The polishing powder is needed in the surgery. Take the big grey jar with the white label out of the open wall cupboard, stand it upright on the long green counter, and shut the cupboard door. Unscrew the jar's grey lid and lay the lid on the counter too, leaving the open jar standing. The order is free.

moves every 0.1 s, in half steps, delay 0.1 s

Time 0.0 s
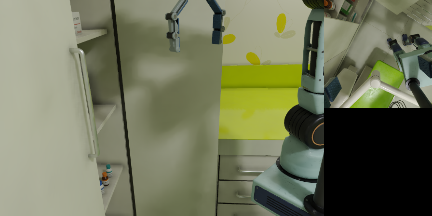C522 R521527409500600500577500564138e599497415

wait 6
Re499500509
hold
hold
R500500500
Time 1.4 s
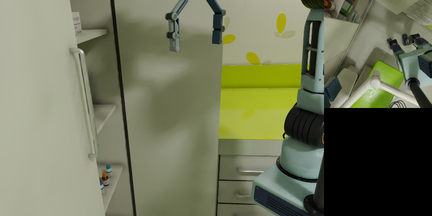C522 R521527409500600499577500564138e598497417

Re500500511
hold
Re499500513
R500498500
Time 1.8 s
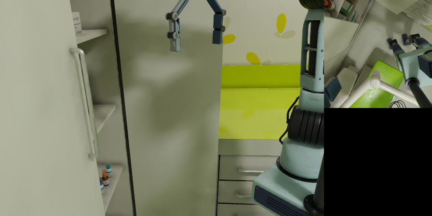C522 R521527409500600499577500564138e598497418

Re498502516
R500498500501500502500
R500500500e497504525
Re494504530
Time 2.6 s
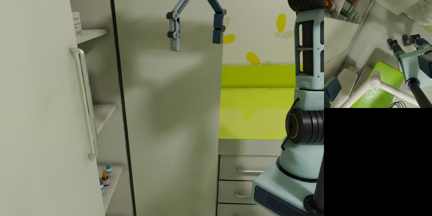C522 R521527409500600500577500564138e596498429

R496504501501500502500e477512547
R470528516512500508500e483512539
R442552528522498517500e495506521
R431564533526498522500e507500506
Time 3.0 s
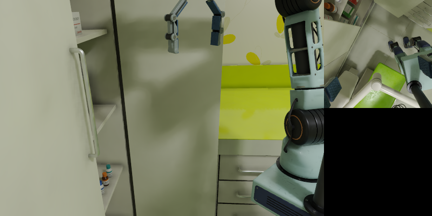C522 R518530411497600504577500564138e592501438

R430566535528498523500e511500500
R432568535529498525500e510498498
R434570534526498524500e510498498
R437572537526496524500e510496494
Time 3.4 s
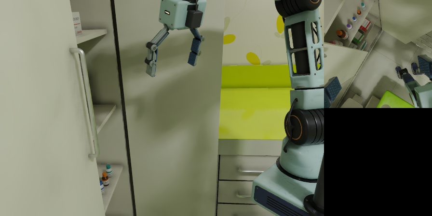C522 R503545418481595523576499565138e593501438

R440572538527496526500e510496488
R445572542527496526500e510496486
R451572546526496524500e507494480
R452566555524494525500e509494477
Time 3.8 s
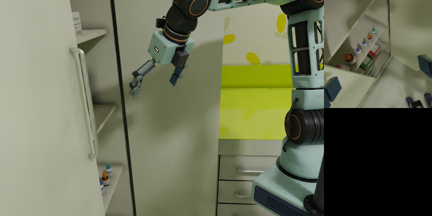C522 R490561426464584541575499566138e594500435

R452556559524490525500e506494472
R451540557521486522500e504494466
R450528553518486519500e496494456
R447520552515486516500e485500482
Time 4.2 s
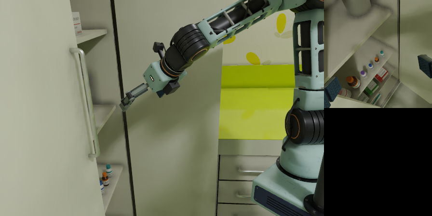C522 R479573438448568552571500571138e595498427

R441514546512484515500e470508535
R436514546509484514500e461518573
R428514547509482512500e452532604
R418512544509478514500e447546619
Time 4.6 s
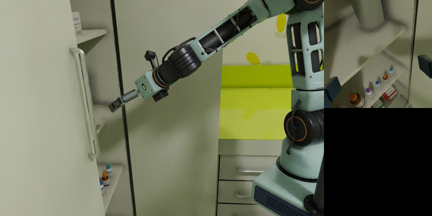C522 R467577448436557552562500578138e589500433

R438510534506484510500e464538580
R474504516e488516530
hold
hold
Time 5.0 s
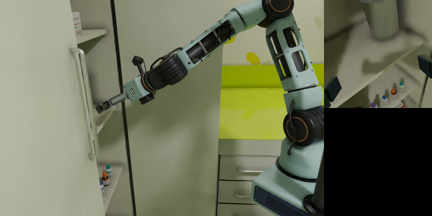C522 R454580454427551546553500585138e580507450

hold
hold
hold
R501496502
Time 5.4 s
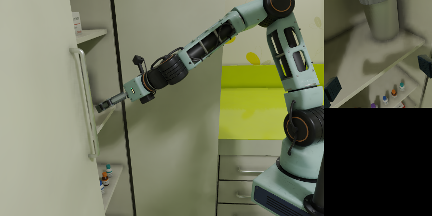C522 R454579454427550546553500585138e580507450

R501490504499500503500
R502480506500500504500
R505470509500502506500
R507460508498502507500
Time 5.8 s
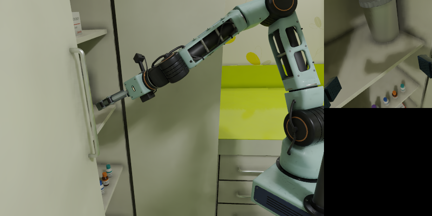C522 R454577455426549546553501585138e582506449

R507454508499502509500e530488489
R510450509502502510500
R510446509502502510500
R510444505502502510500
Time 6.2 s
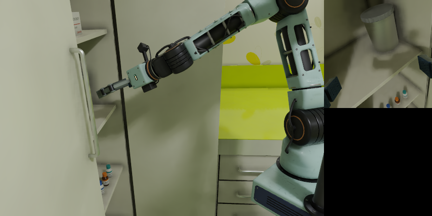C522 R456567457424544547555505584138e589504446

R511444502502502510500e533484464
R511448500504500509500e532484456
R509454496505500509500e526486451
R506464493505500507500e519486448
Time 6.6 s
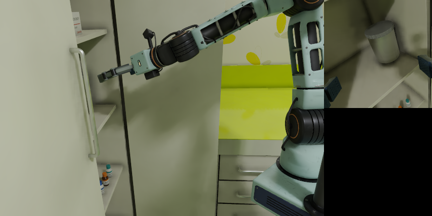C522 R459555458421538548555508583138e596500438

R503474490506500504500e513488444
R500484489e504490443
R498498490504500499500e498494443
R495510491505500496500e488496447
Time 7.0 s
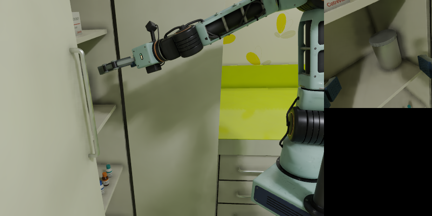C522 R460548456420534549554507584138e599498426

R491524493504500494500e481498450
R488534492502500493500e474500454
R488544496499500492500e471504462
R489550498499500492500e469504469
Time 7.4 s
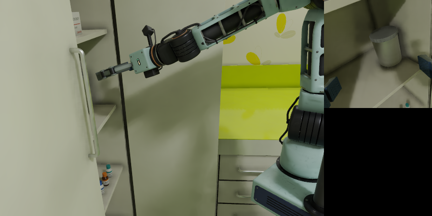C522 R458553454421535550555503584138e595497415

R489556498498500490500e465506475
R489558500496500489500e465506481
R491556504494500490500e466508485
R493554503495500491500e470508488
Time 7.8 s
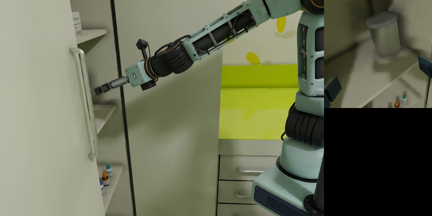C522 R455565454424542550555500584138e587499409

R496550501495500491500e472506494
R497542503495500493500e478504498
R499534503496500495500
R499526503496500495500
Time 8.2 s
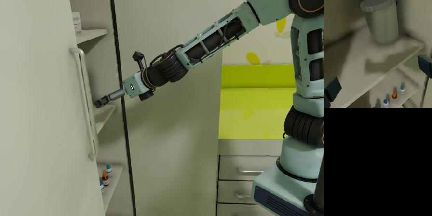C522 R454575455427548548555500584138e581500407

R500514500
R500504500
hold
hold
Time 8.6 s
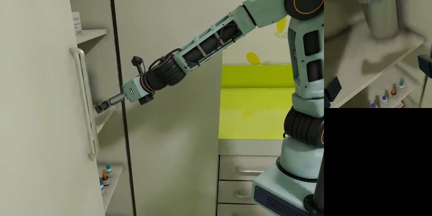C522 R454579455428550547555500584138e579501407

R476502526504504505500
R451504551507510508500
R437508558508514510500
R435504555509514512500
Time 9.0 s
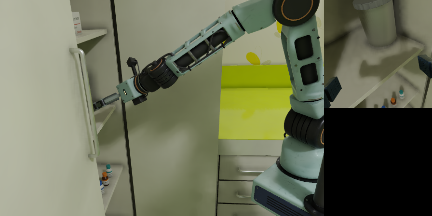C522 R447579462428546553559500581138e572503404

R438502551508512510500
R436502550508512510500
R434504551510512509500
R434504547510512509500
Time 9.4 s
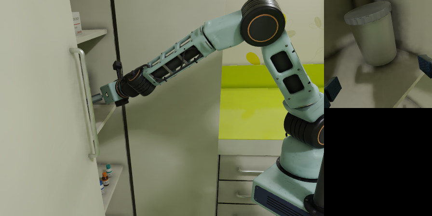C522 R433580473431537562567500574138e555513401

R441502542507512508500
R451502534505510507500
R471498520
R491498505501502502500
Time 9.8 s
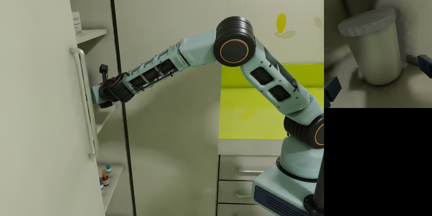C522 R421581482435531570573500568138e541524402

hold
hold
R476492516503508501500
R456486532503516501500
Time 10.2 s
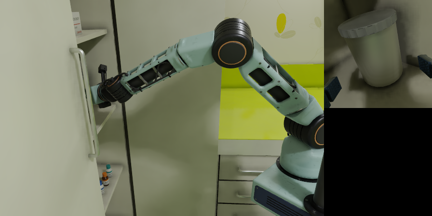C522 R420581482436531571574500567138e540525403

R452496538503520501500
R461496538503520503500
R466496534503516503500
R470498535503516501500
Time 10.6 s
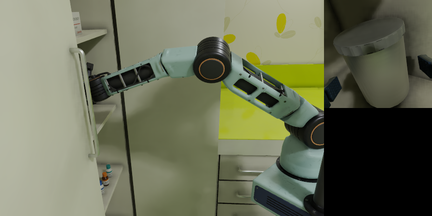C522 R410579490447529580584500555138e530536410

R476500533503514501500
R481500529503510501500
R485498523501508502500
R488498520501506502500
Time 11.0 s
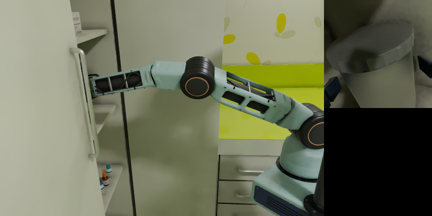C522 R405579497456528585589499546138e522549417

R490500514
R495500510503502501500
R498500505
R498500501500500500500
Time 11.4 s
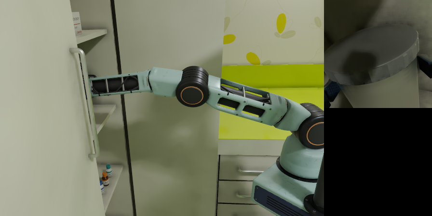C522 R404579500458527587590499544138e519556421

hold
R500498500500500500460
R500500500500500500460
R500502500500500500460
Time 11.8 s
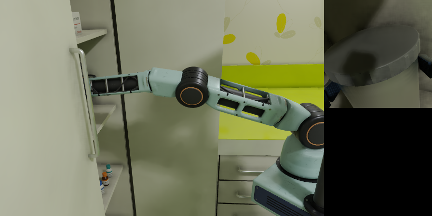C522 R404579500458527587590499544135e519557422

R500500500500500500460
R500500500500500500460
R497500499500500500490
R499498498500500500490
